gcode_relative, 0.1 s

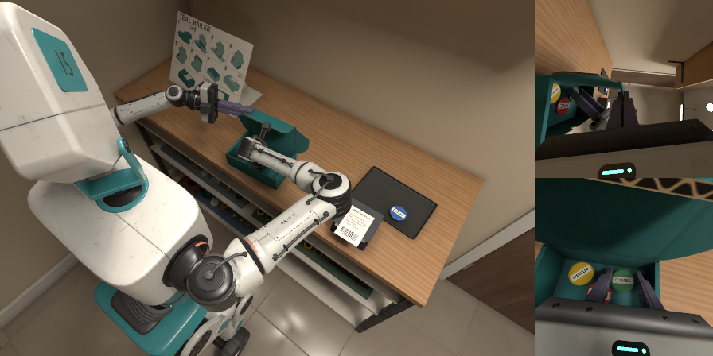R 550 -38 828, 58 2 -81, 4 -100 0, 51. L 550 77 1002, 38 -92 -8, 25 1 97, 2. Base. Camera -5 -419 1701, 44 34 -83, 59 -81 -2

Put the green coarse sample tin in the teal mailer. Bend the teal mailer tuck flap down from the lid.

T1 G91 G1 X0.0 Y0.0 Z0.0 A0.0 B0.0 C0.0 S40.0
T2 G91 G1 X0.0 Y0.5 Z-2.3 A-0.1 B-4.0 C0.0 S0.0
